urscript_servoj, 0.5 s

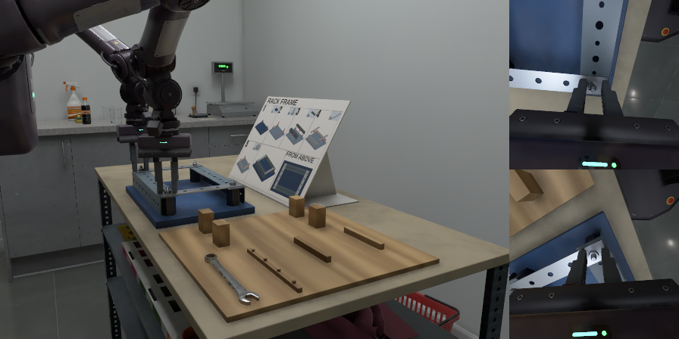R joints 111 12 -113 110 -66 13 120, 385 -1 79, 0 0 -100, -92 39 0, 21. L joints -36 134 20 126 -51 14 -116, 385 277 79, 0 0 -100, -100 -1 0, 21. Torso joints 722. Base. Camera 149 -899 309, 44 87 -20, 89 -45 -1
servoj([1.9351, 0.2038, -1.9729, 1.9194, -1.1477, 0.2255, 2.0926]) # right
rq_move(207) # right
servoj([-0.6355, 2.3355, 0.3546, 2.2078, -0.8840, 0.2393, -2.0304]) # left
rq_move(206) # left
set_torso([0.722])
set_base([0.000, 0.000, 0.0000])

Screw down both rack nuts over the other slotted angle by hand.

servoj([1.9898, 0.1813, -2.0281, 1.9332, -1.0814, 0.2555, 1.6274]) # right
rq_move(216) # right
servoj([-0.6351, 2.3351, 0.3551, 2.2068, -0.8843, 0.2414, -2.0312]) # left
rq_move(213) # left
set_base([0.000, 0.000, 0.0003])
